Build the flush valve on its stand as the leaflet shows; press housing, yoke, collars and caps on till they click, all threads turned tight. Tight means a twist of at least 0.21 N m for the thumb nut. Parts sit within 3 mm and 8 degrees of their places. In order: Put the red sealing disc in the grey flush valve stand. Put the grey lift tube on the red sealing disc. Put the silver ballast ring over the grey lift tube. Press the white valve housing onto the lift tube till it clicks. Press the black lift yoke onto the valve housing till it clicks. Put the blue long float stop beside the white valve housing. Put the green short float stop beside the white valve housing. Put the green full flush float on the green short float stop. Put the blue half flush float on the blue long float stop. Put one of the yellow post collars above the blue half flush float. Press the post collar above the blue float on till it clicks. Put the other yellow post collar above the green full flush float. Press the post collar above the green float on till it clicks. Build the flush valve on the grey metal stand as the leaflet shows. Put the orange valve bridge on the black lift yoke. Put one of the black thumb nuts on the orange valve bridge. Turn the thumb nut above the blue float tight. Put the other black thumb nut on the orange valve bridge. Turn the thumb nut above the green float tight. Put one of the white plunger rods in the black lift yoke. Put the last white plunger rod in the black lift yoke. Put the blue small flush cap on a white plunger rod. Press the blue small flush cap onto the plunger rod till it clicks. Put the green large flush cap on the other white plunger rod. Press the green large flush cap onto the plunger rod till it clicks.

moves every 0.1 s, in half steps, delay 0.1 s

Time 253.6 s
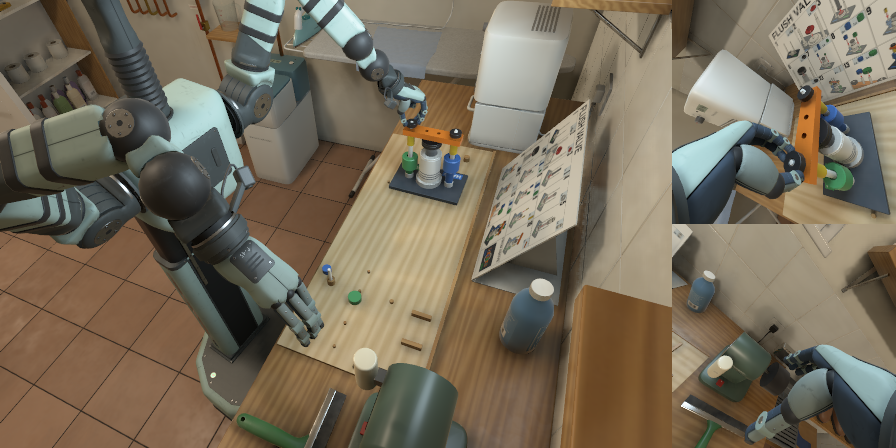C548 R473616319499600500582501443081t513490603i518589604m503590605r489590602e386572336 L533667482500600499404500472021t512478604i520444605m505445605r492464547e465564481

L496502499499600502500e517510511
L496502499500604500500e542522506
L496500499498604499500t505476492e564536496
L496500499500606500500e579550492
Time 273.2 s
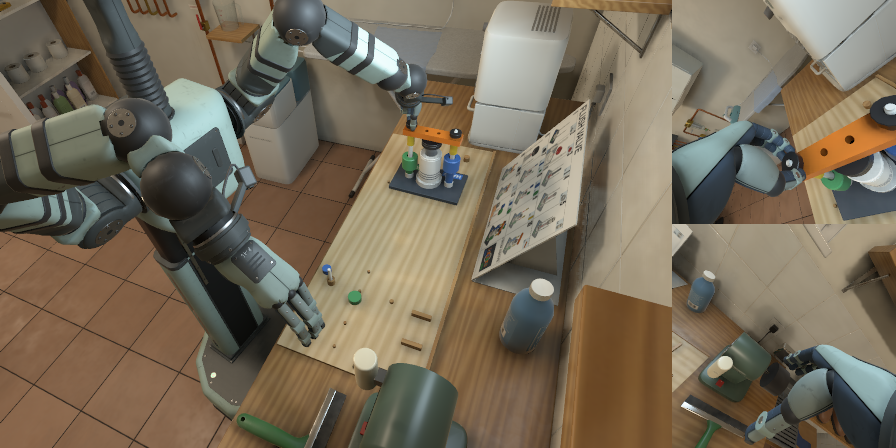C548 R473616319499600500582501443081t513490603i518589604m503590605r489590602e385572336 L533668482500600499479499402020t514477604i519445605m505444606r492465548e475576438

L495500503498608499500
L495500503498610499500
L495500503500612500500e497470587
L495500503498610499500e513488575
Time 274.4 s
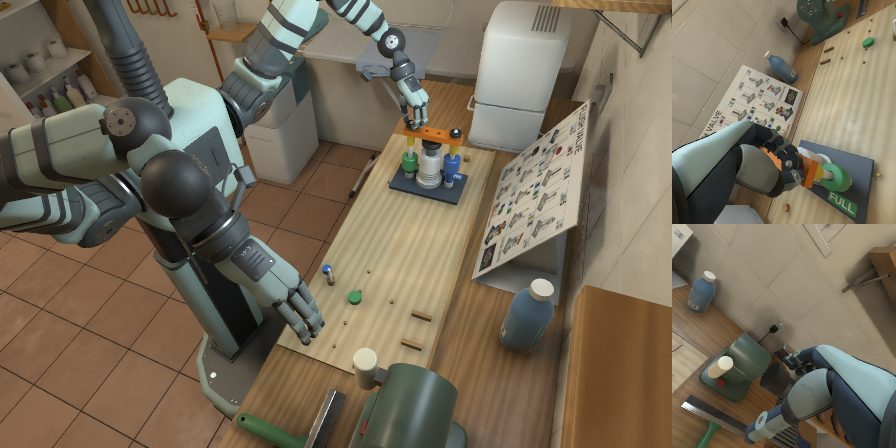C548 R473616319499600500582500443081t513490603i518589604m503590605r489590602e386572336 L533668482500600499451501587020t512478604i520446605m505444606r491464547e481574481

L500500500500610500500
L500500500500612500500e533568558
L500500500500610500500i498509497m500513494e524566559
L500498500498608499500
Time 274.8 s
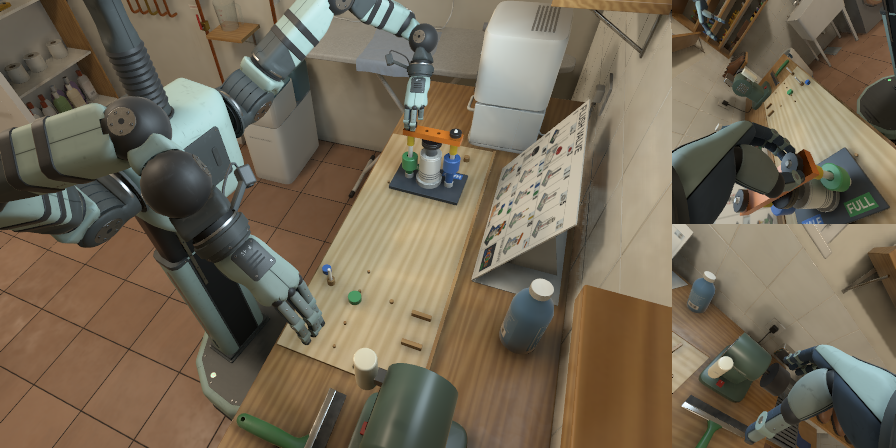C548 R473616320499600500582500443081t513490603i518589604m503590605r489590602e386572336 L532668483500600499530501595020t512478604i520446605m505444606r491464547e489587492

L500498500498610499500
L500498500500608500500e531550493
L499498498501608498500e528516456
L497498497500610500500e524490418
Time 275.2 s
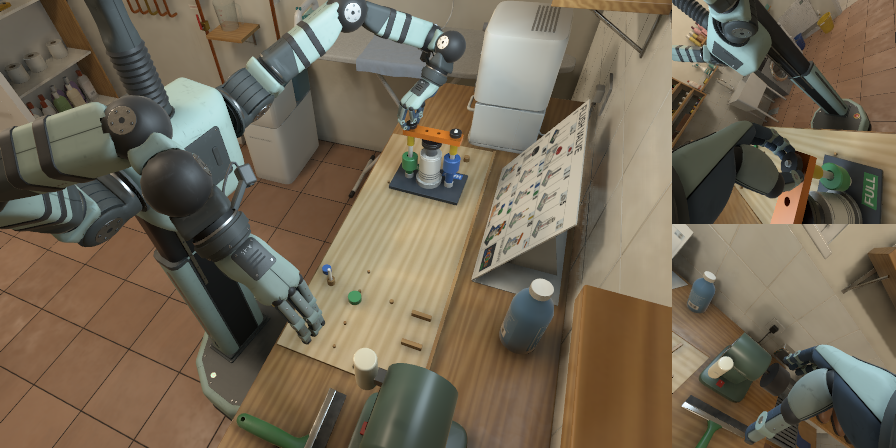C548 R473616320499600500582500443081t513490603i518589604m503590605r489590602e386572336 L533669483500600499590500544020t512477604i520445605m506443606r491464547e495599497

L497498497500602500500e518480397
L497498497500586500500e515484394
L497498497500572500500e511496391
L494500498500562500500
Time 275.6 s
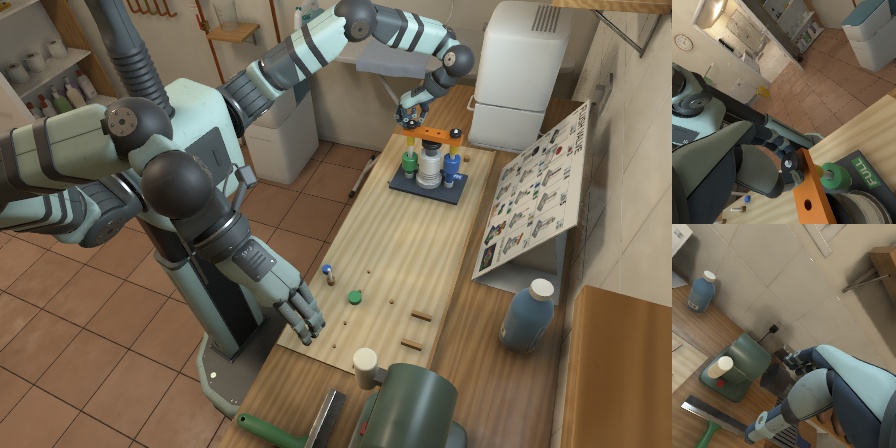C548 R473616319499600500582501443081t513490603i518589604m503590605r489590602e385572336 L533669483500600498597500477021t512478604i520445605m506444605r491464547e499596478

L495498496501542498500
hold
hold
hold
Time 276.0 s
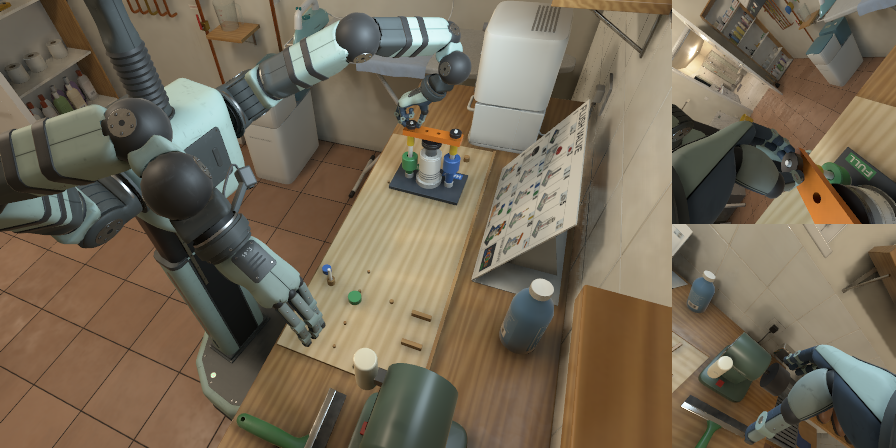C548 R473616319499600500582501443081t513490603i518589604m503590605r489590602e385572336 L533668483500600499588500453021t512478604i520445605m506444605r491464547e499597458

hold
L495498496500496500500t501479493i499509497m499512496
L494498498500490500500t500491498i500504499m500505499e494488519
L494498498501468498500t500501500i499500500m500499500e493478552
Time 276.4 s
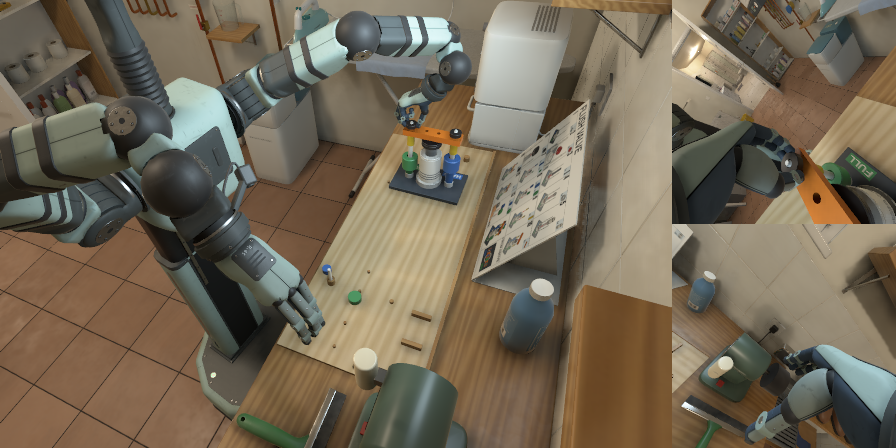C548 R473616319499600500582501443081t513490603i518589604m503590605r489590602e385572336 L533668483499600498590500455021t512478604i520445605m506443606r491464547e499595459

L494498498501442498500i499499500
L496498499501416498500i499499500
L496498499500394500500t499500500i500499500m500499500
L496498499500388500500t500502500i500498500m500498500
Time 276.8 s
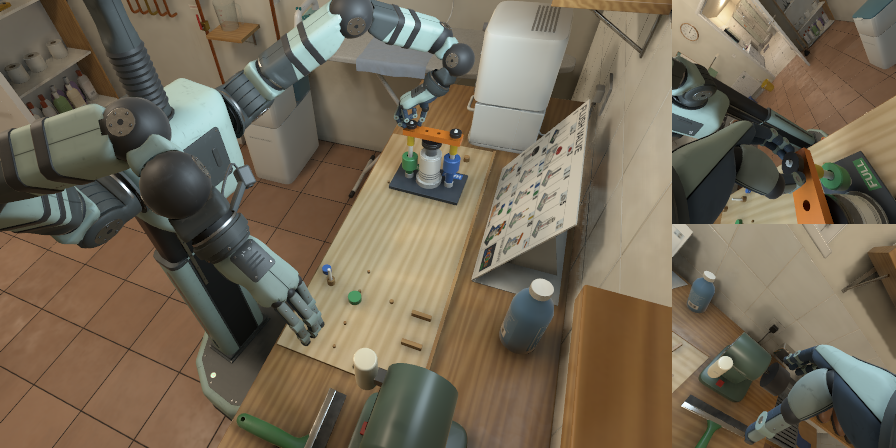C548 R473616319499600500582500443081t513490603i518589604m503590605r489590602e385572336 L533668483500600499600500499025t512480604i520443605m506442606r491464547e497592475

L496498499500386500500t500505500i500494500m500495500r500501502
L497498497500388500500t501505500i500494500m499495499r500501504
L496498499498388499500t501503500i500496500m499497499r501502505
L496498499498390499500t501500500i500499500r501501505
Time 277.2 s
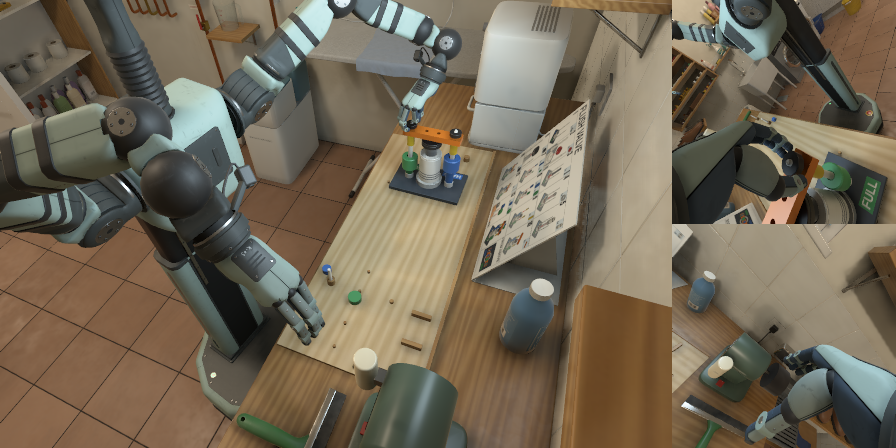C548 R473616319499600500582501443081t513490603i518589604m503590605r489590602e385572336 L533669482500600499568501574034t512484604i520438605m506437605r491465550e490590496

L496498501500388500500m500501500r500501504e444462534
L496498501502390501500r500500503e454452499
L498496499501388498500r500500502e465444465
L499496498501388498500e477442431
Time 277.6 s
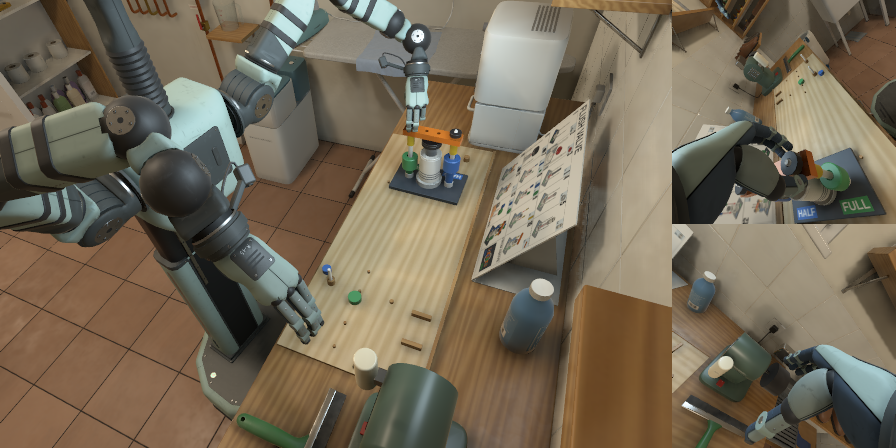C548 R473616320499600500582500443081t513490603i518589604m503590605r489590602e385572336 L533669483500600499492501600034t513484604i520437605m505437605r492466554e478582503

L499496498500390500500e491450403
L498498499500388500500e495458388
L498498499501388498500
L498498501501388498500
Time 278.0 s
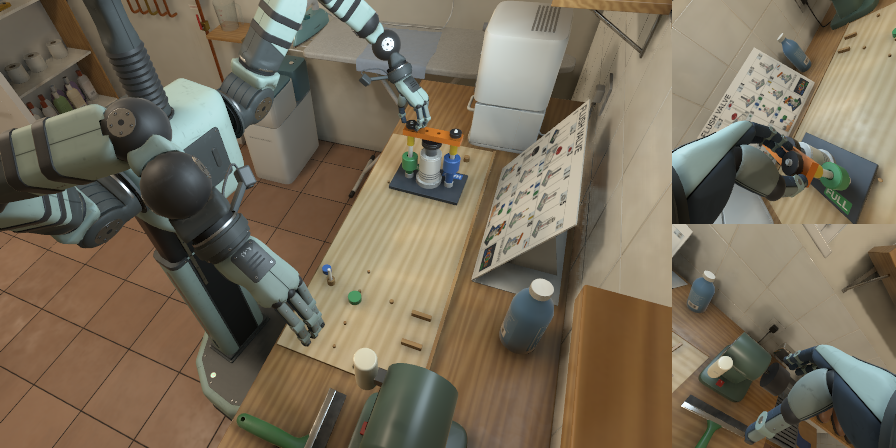C548 R473616319499600500582501443081t513490603i518589604m503590605r489590602e386572336 L533668482499600499421500561034t513484604i520437605m505438605r492466555e475571484

L498496501501390498500
L498498501501394498500
L499498498500396500500e490516355
L501498498500396500500
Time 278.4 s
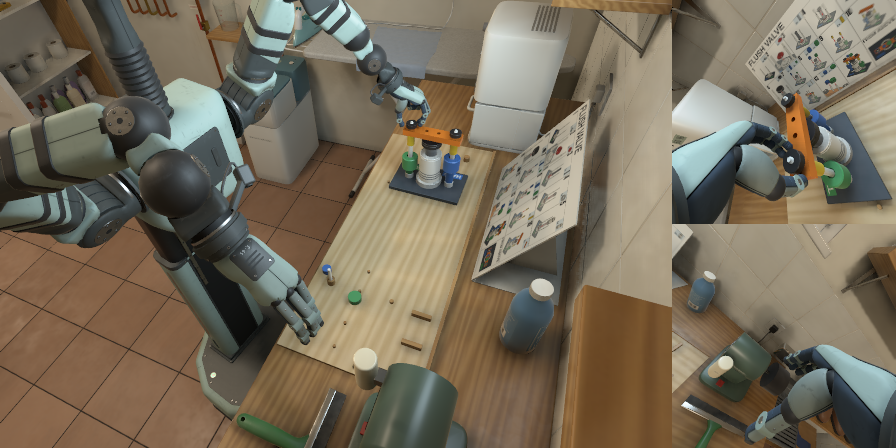C548 R473616320499600500582500443081t513490603i518589604m503590605r489590602e386572336 L532668483500600499401500487034t513484604i520437605m505438605r492466555e470566461

L501500498500396500500
L500500500501390498500
L498498501501388498500
L498498501501386498500
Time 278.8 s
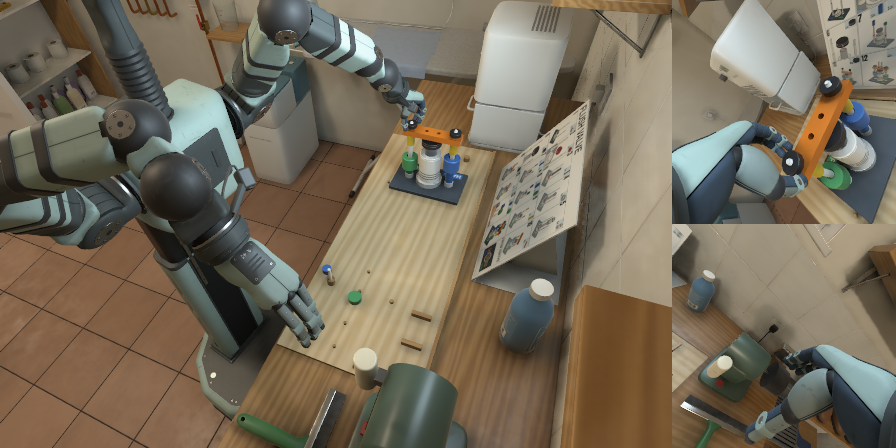C548 R473616319499600500582501443081t513490603i518589604m503590605r489590602e385572336 L533668482500600499447499415034t513484604i520437605m505438605r492466555e470576433

L499500502500388500500
L501500502500388500500
L499500504500386500500
L497500503500388500500
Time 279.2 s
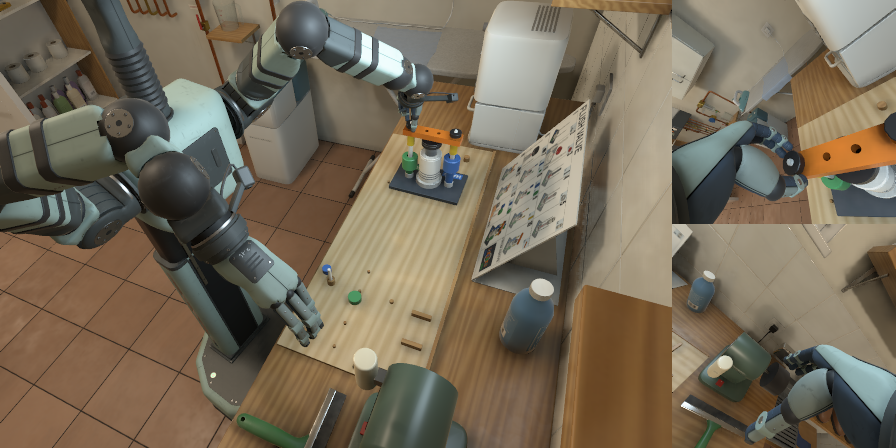C548 R473616319499600500582500443081t513490603i518589604m503590605r489590602e385572336 L533668482500600499516499401034t513484604i520437605m505438605r492466555e476580434

L497500503500390500500
L495500503500390500500
L495500503500390500500
L495498503498388499500
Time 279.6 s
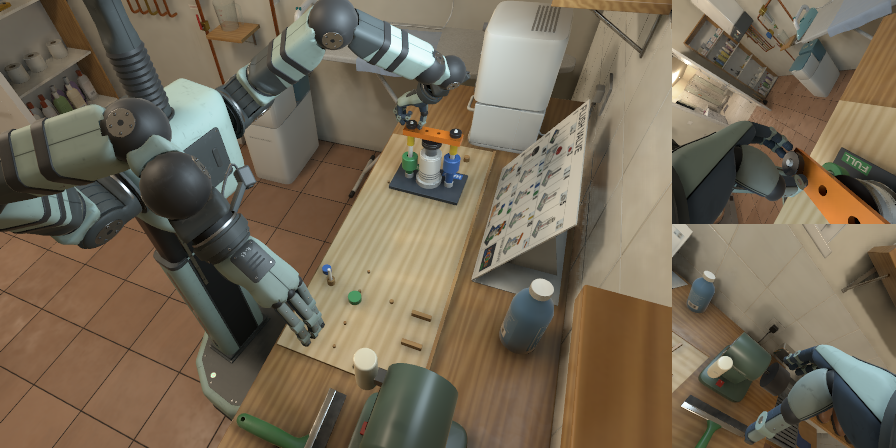C548 R473616319499600500582500443081t513490603i518589604m503590605r489590602e385572336 L533668483500600500583500444034t513484604i520437605m505438605r492466555e489584449

L498498501498388499500
L498498501500388500500
L496500501499390502500e514530608
L496498499499420502500
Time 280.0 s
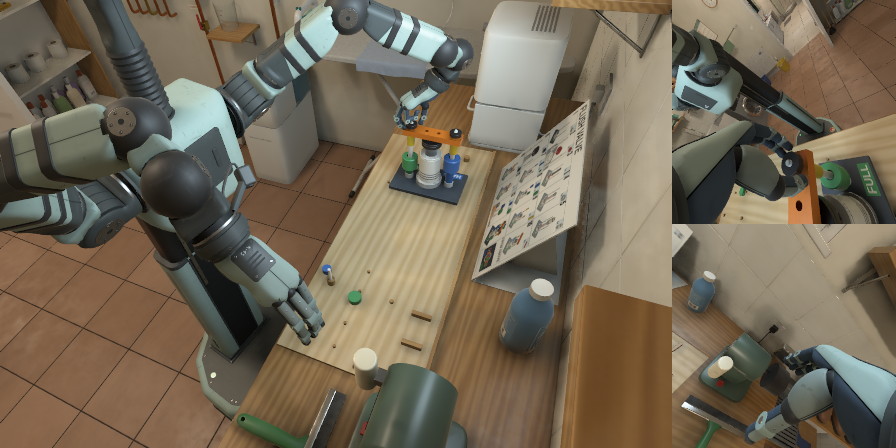C548 R473616319499600500582500443081t513490603i518589604m503590605r489590602e385572336 L533669483500600500597500524034t513484604i520437605m505438605r492466555e495589472

L496498499500466500500
hold
L495498496
hold
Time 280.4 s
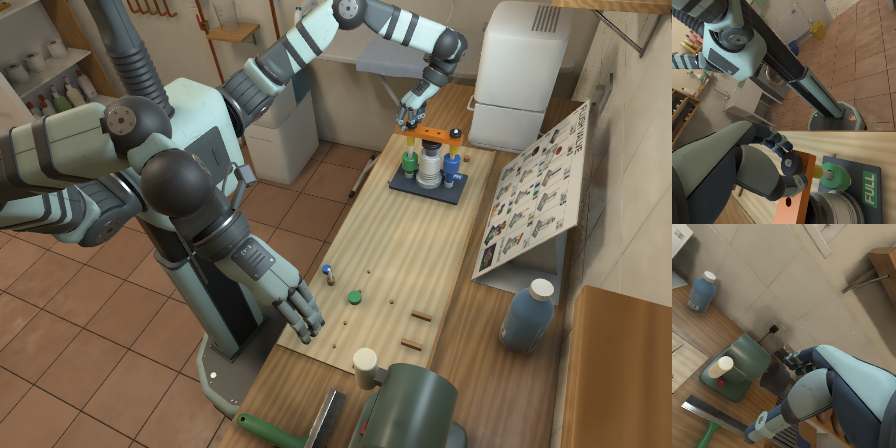C548 R473616319499600500582500443081t513490603i518589604m503590605r489590602e385572336 L533669483500600500588500547034t513484604i520437605m505438605r492466555e495591483

Lt500496500i500504500m500504500e507508490
L496498501t500495500i500505500m500505500
L496498499500502500500i500505500
Lt500501500i500505500m500505500
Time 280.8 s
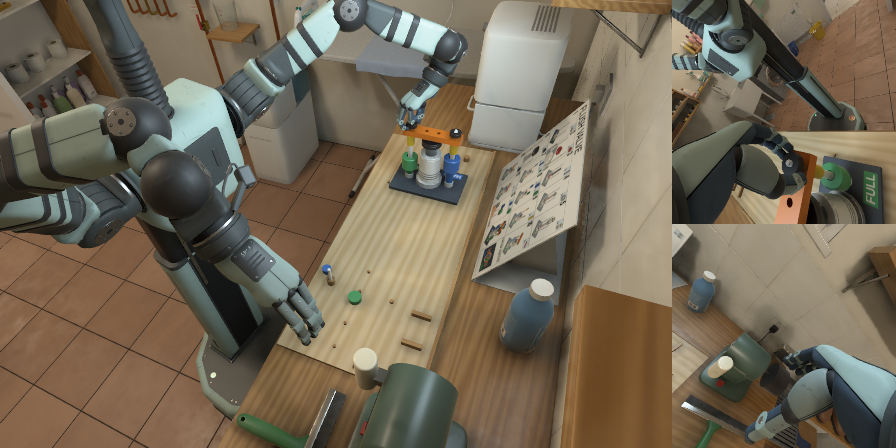C548 R473616319499600500582501443081t513490603i518589604m503590605r489590602e385572336 L533669483500600500588500547027t513481604i520441605m505441605r492466555e496592482

L494498498500504500500i500505500m500505500
L494498498500508500500i500503500m500499500
L496498499500526500500t500491498i499502499m500502499
L498498499500550500500t501481496i499505499m500505498r500500498
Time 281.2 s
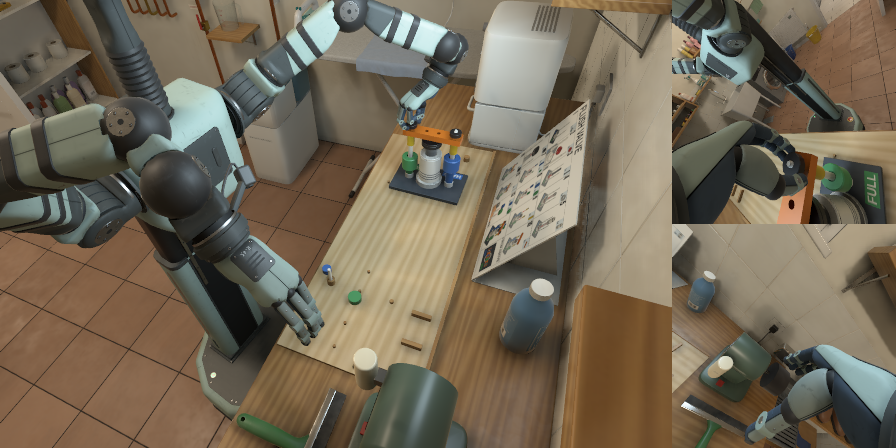C548 R473616319499600500582500443081t513490603i518589604m503590605r489590602e385572336 L533669483500600500591500542026t513483604i520445606m505443605r492466555e496592481

L498498499501576498500t501479495i499506498m500508497
L496498499501596498500i499509498m500509497r500500497
L494498498500606500500t501482495i499511497m499510497
L496498499500608500500t501481494m499510496r500500498
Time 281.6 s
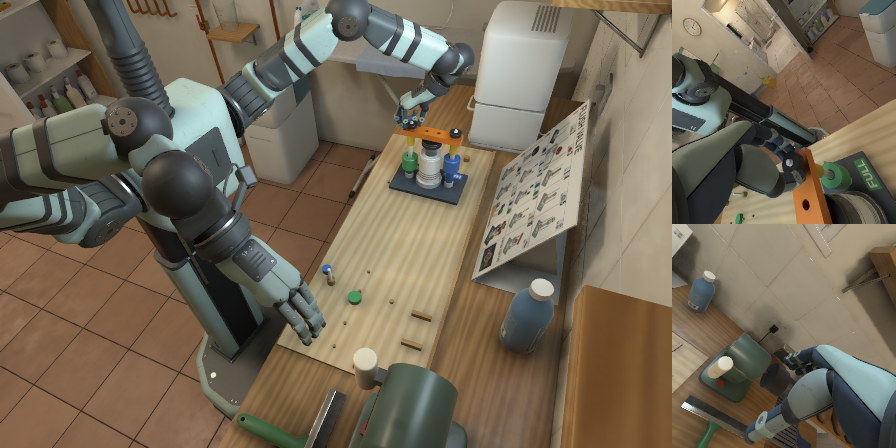C548 R473616319499600500582501443081t513490603i518589604m503590605r489590602e385572336 L533669483500600500599500483022t514478604i520444606m506444605r492466553e495589465

L496498501500608500500t500478493i498512496m499511496r500500498
L496498501500608500500t500475491i498513495m500511495r500500498
L496498499500610500500r500500498
L496498499501610498500i499513496r500500498
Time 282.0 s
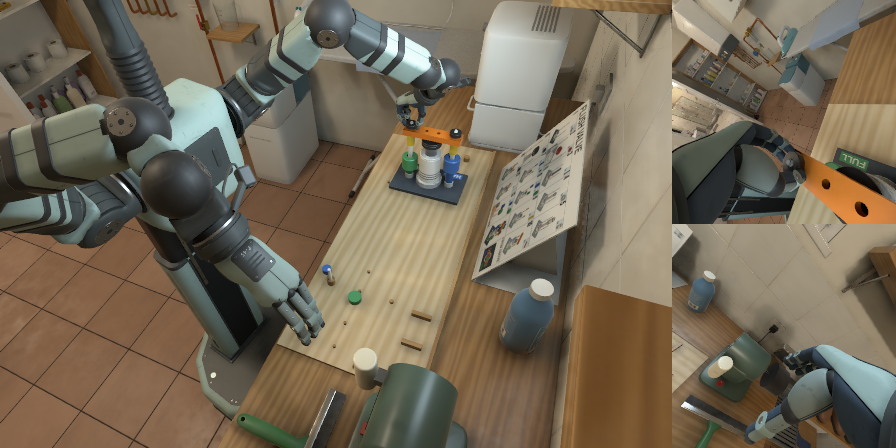C548 R473616319499600500582501443081t513490603i518589604m503590605r489590602e385572336 L533669483499600499557500418021t514478604i520444605m505445605r492466550e487583447

L496498499499612498500r500499498
L496498499498612499500
L498498499500612500500
L498498499501608498500t500477492r500499499e461472505
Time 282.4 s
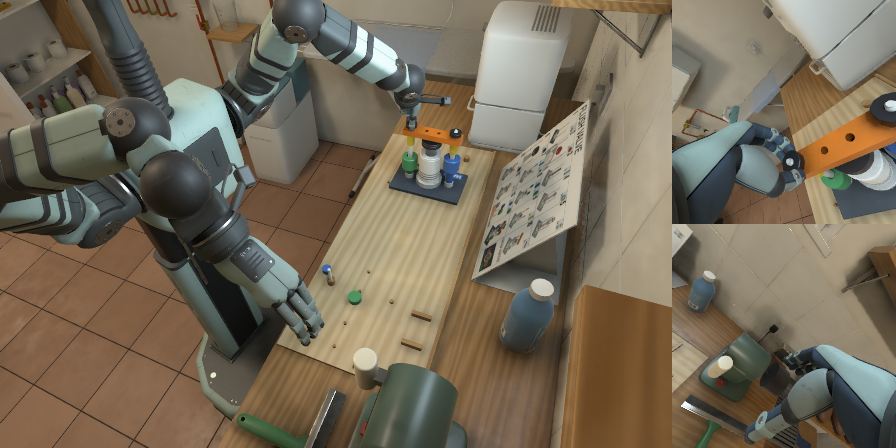C548 R473616319499600500582501443081t513490603i518589604m503590605r489590602e385572336 L533669482499600499479499402021t514478604i521444605m505444605r492465548e475576439

L496498499499608498500
L496498499498610499500
L496500499498610499500e498470583
L496500499498610499500e516488572
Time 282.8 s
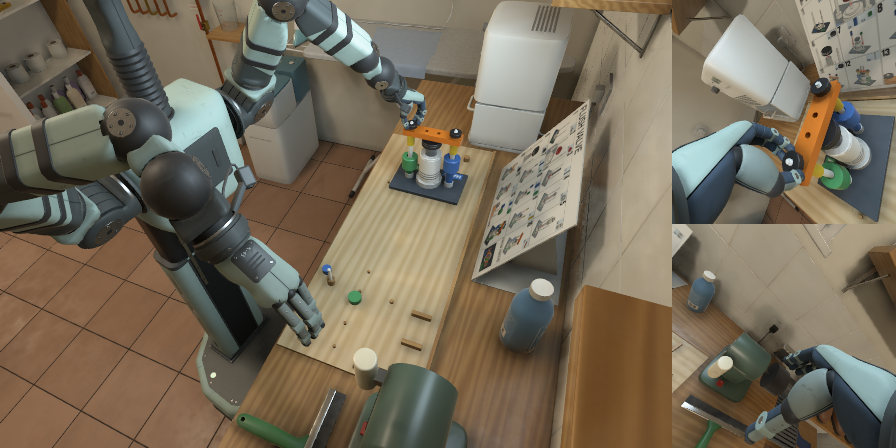C548 R473616319499600500582501443081t513490603i518589604m503590605r489590602e385572336 L533669482499600499416499446021t513477604i521444605m505444605r492464548e468569446

L496500499498610499500e534504568
L496498499498610499500e537510592
L496498499498612499500
L498498499498612499500e535524606
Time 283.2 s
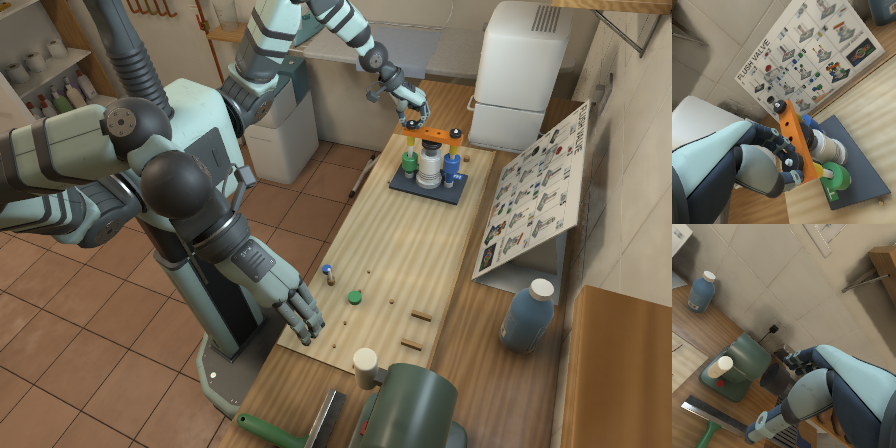C548 R473616319499600500582501443081t513490603i518589604m503590605r489590602e386572336 L533668482500600499403500523021t511478604i521444605m505444605r492464548e473568462

L496498499499612498500e547540574
L496498499499610498500
L497498497500608500500t504477491r500499499
L497498497500612500500
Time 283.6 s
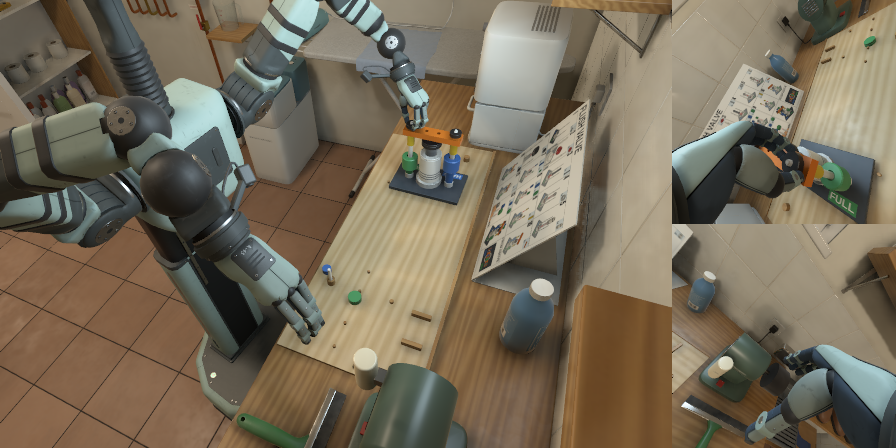C548 R473616319499600500582500443081t513490603i518589604m503590605r489590602e385572336 L533668482500600499449501586021t511478604i521445605m505444605r492464547e481575480

L497498497500612500500
L494498498500610500500e532562555
L494498498500608500500e523560555
L494498498500608500500
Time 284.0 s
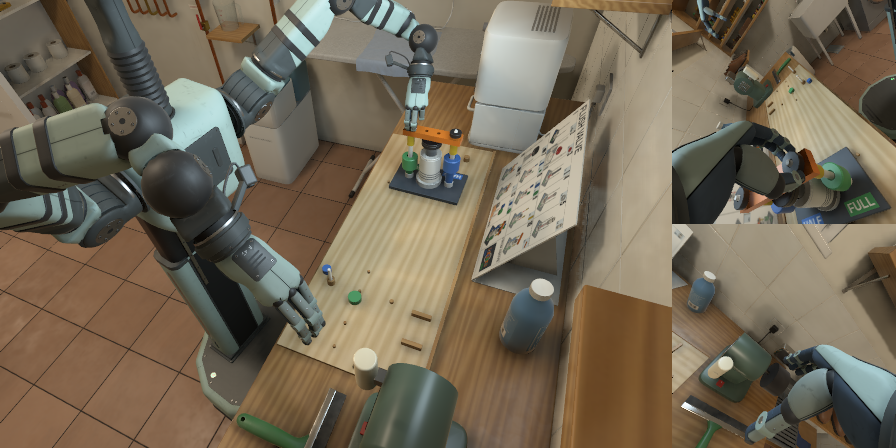C548 R473616319499600500582501443081t513490603i518589604m503590605r489590602e385572336 L533669482500600499529501596021t513479604i521445605m505445605r492463547e489587492

L494498498500608500500
L496498499500608500500e530552496
L496498499500608500500e525520464
L494498498502608501500t501476492i497514495m500511496e523494428
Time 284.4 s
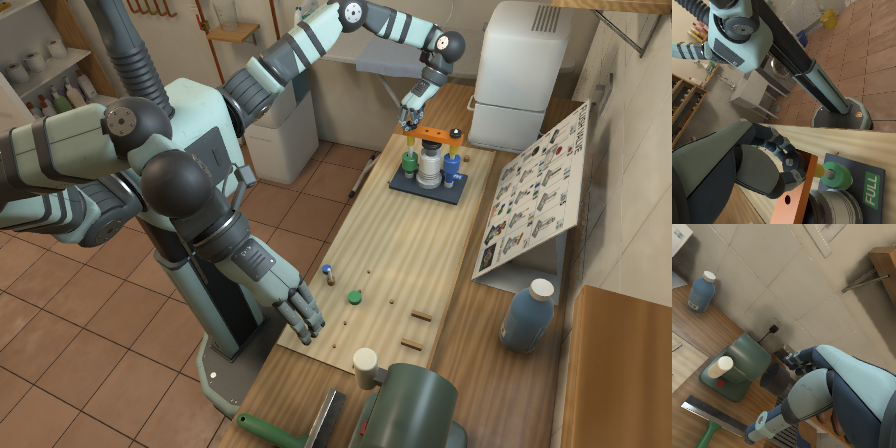C548 R473616319499600500582500443081t513490603i518589604m503590605r489590602e385572336 L533669482500600498589500546021t514478604i521444605m505445605r492463547e495599497

L496498499502578501500e517486430
L496496501500534500500
hold
Lt497476492m500510496
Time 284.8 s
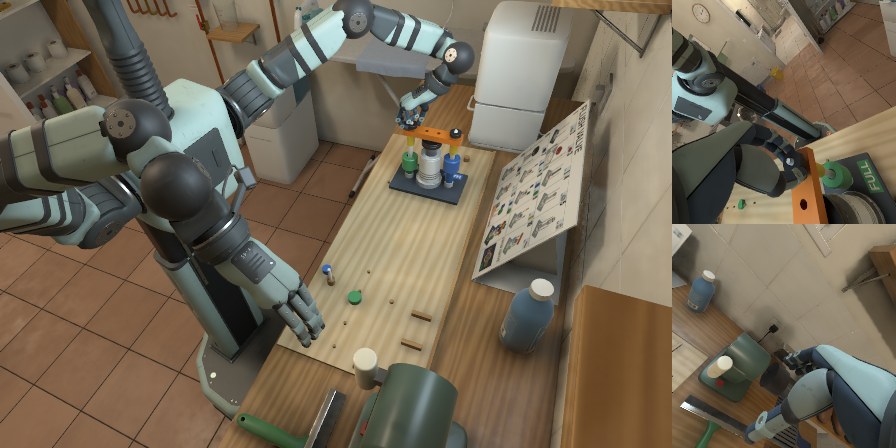C548 R473616319499600500582501443081t513490603i518589604m503590605r489590602e385572336 L533669482500600498600500503021t517478604i520444605m505445605r492463547e498597485

Lt497479493i499514496m500509497
L496498501t498490498i499506499m500504499
L496498501502496501500t501500500i500499500m500500499
L496498501500476500500t501500500m500499500e493492508
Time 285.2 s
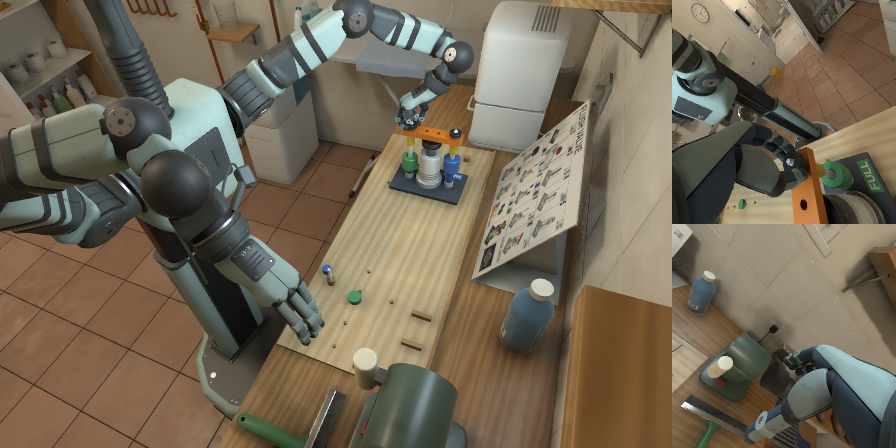C548 R473616319499600500582500443081t513490603i518589604m503590605r489590602e385572336 L533669482500600499600500504022t516479604i520443606m505445605r492463547e498597485

L496498501500452500500t500500499i500499500
L496498501500428500500t500500499i500499500m500499500
L496498501500410500500t501501500i500498500m500498500
L496498501500400500500t501504500i500495500m500495500r500501501
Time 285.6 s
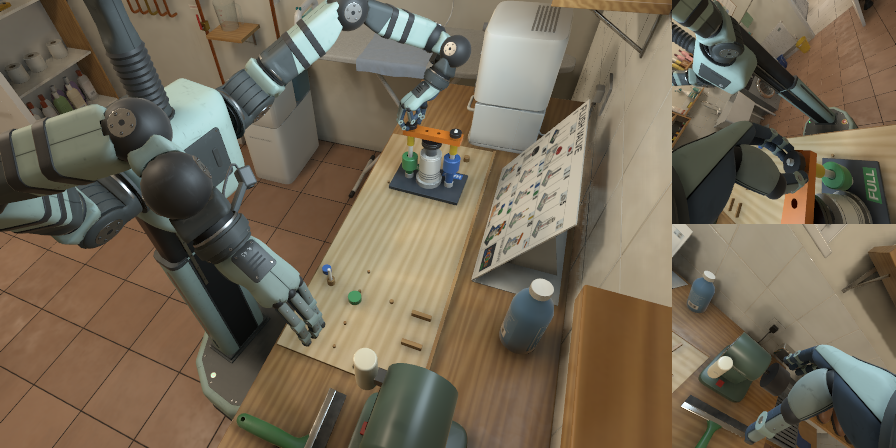C548 R473616319499600500582501443081t513490603i518589604m503590605r489590602e385572336 L533669482500600499590501543026t516481604i520442606m505443605r492463547e495595491

L496498499500398500500t499504500i500496500m500495500r500501504
L496498499500398500500t497502500
L497498497500400500500r500501504
L496498499501400498500t497500500r500501504e465450485
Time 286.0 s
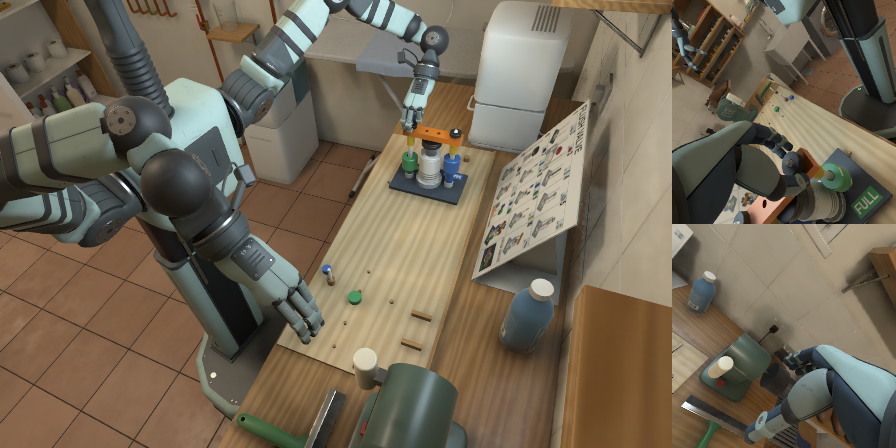C548 R473616320499600500582500443081t513490603i518589604m503590605r489590602e385572336 L533669482500600499538501593034t515484604i520438606m505438605r492465550e487589499

L496498501501400498500r500501504e479450452
L496496499500400500500t499500500r500501504e490454426
L499496498500400500500e494460415
L501496498501400498500e487462417
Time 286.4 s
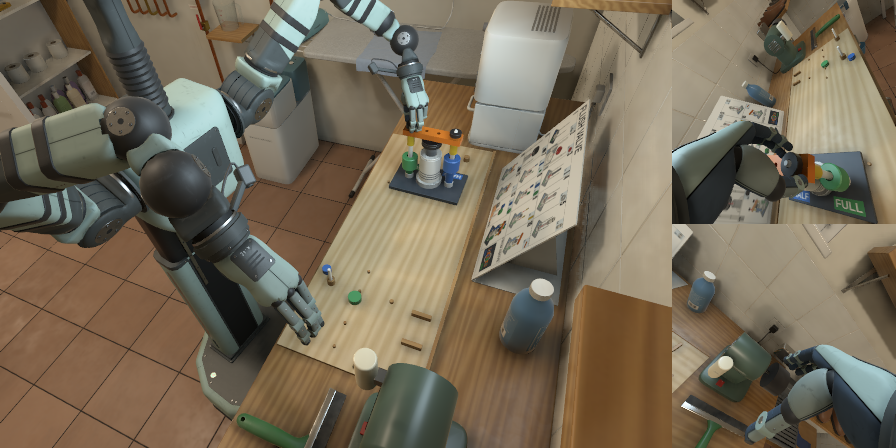C548 R473616319499600500582500443081t513490603i518589604m503590605r489590602e386572336 L532669482500600499465501594034t513484604i520437606m505438605r492466555e481578491

L498498499501400498500
L496498501500400500500
L498496501500400500500
L498498499501400498500e478488389
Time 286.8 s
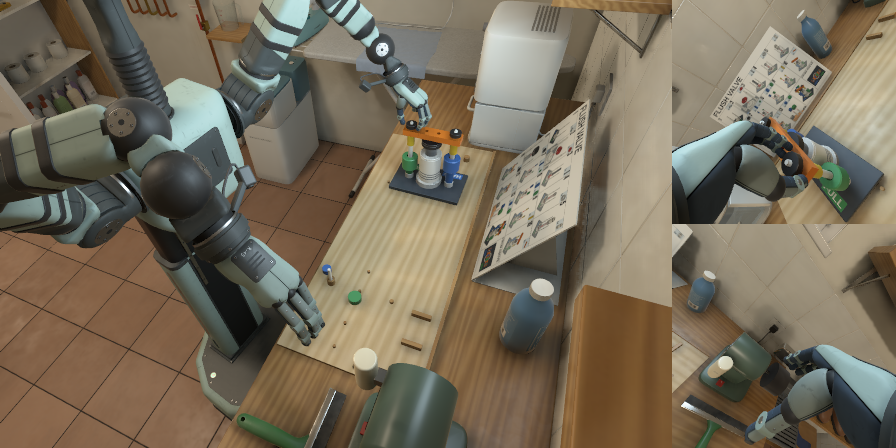C548 R473616319499600500582501443081t513490603i518589604m503590605r489590602e386572336 L533668482500600499411500545034t513484604i520437606m505438605r492466555e477570474

L498498499501398498500
L499498498500400500500
L499498498500400500500
L498498499501430498500e485524416
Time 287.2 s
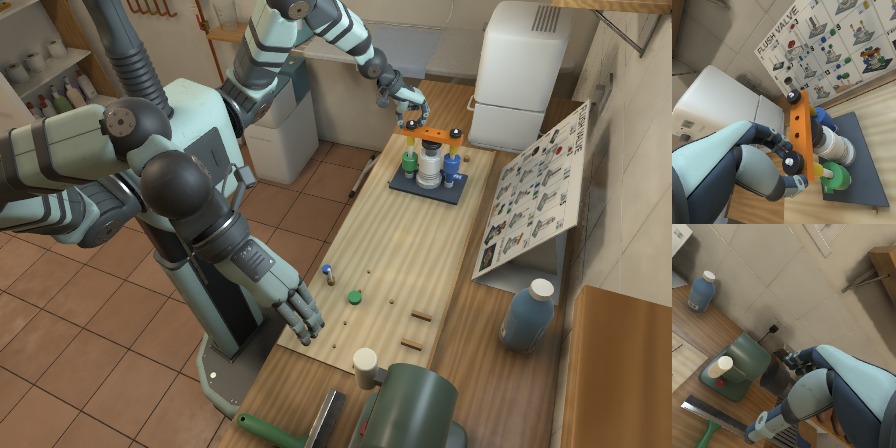C548 R473616319499600500582501443081t513490603i518589604m503590605r489590602e386572336 L533668482500600499406499465034t513484604i520437606m505438605r492466555e471571443

L498498501501468498500
hold
L498500506
L499500504500500500500
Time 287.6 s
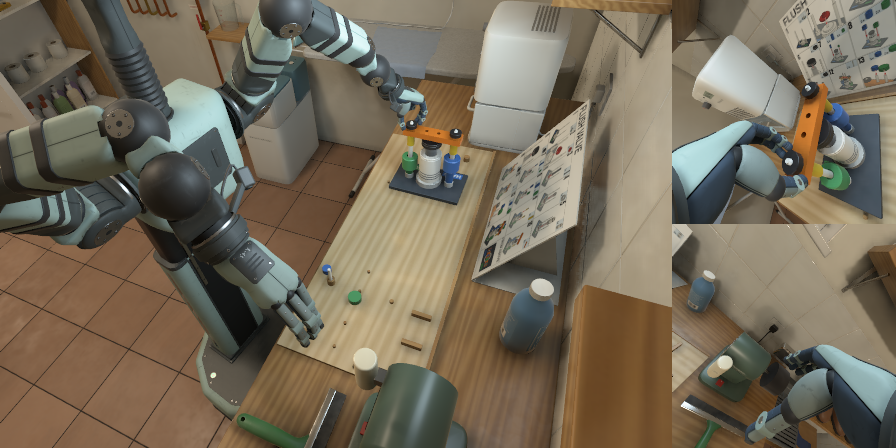C548 R473616319499600500582500443081t513490603i518589604m503590605r489590602e385572336 L533668482501600499412500452034t513484604i520437606m505438605r492466555e470572439

hold
Lt500498500i500503500m500503500
L500500500t500495500i500506500m500505500
L501502502498498501500m500505500
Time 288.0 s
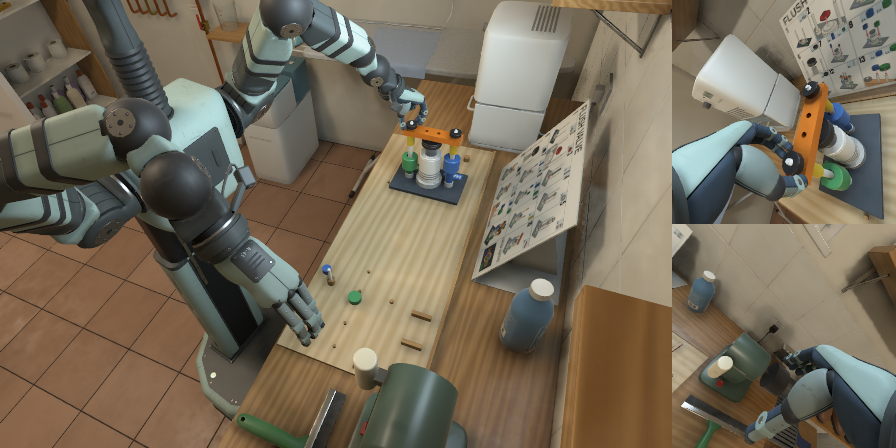C548 R473616319499600500582501443081t513490603i518589604m503590605r489590602e385572336 L533668482501600499412500452030t513483604i520440606m505440605r492466555e470573439

Lt500496500i500506500m500505500
L499500502500500500500t500496500i500506500m500505500
Lt500499500i500502500m500501500
Lt501483496i499508497m500507497r500500499
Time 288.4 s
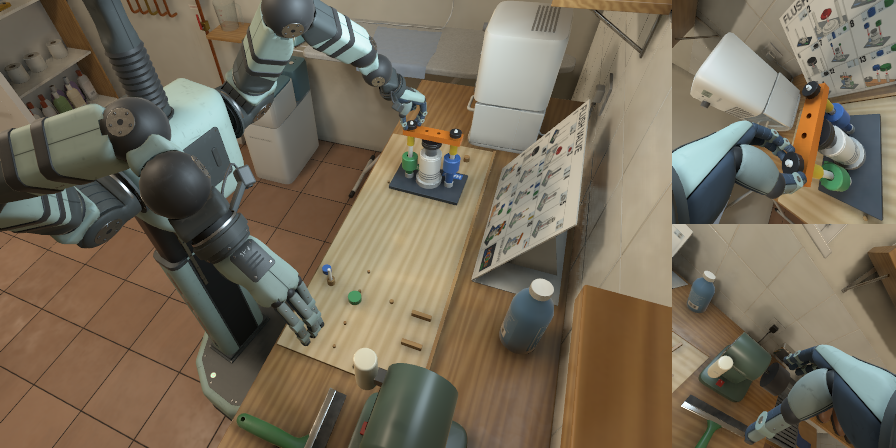C548 R473616319499600500582500443081t513490603i518589604m503590605r489590602e385572336 L533669482500600499413499451024t513481605i520445606m505444606r492466555e471573439

L496500501500504500500t503470488i498514494m500513493r500500497
L498500501500514500500t504463482i497519492m499518491
L498498501500534500500t504465483
L498498501498548499500t503465483i497520493m499518492r500500498
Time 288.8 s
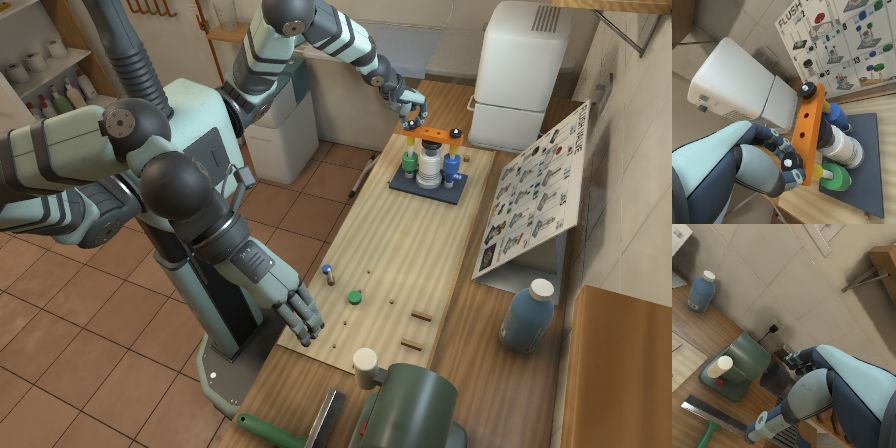C548 R473616319499600500582501443081t513490603i518589604m503590605r489590602e385572336 L533669482500600499407499462020t515477604i519445605m504445605r492466553e471571443

L499498504498552499500t501466483i498520492r500500498
L498498501501544498500i499521492r500500498
L498498499501524498500t496466483r500500498
L498498499500508500500
